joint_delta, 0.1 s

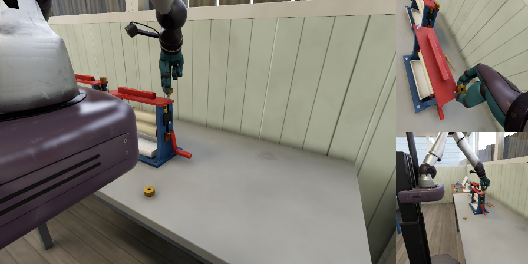R joints -26 33 -16 111 88 23 -105, 525 179 250, 0 0 -100, 76 65 0, 19, tips 15 27 124, 23 59 125, 6 63 125, -10 43 56, -22 42 51. Torso joints 827. Base. Camera -15 -265 397, 79 47 -40, 52 -85 2

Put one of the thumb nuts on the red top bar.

R501519501502552500448485t503528490i498488495m499485493r500500500l501499501 B500500500
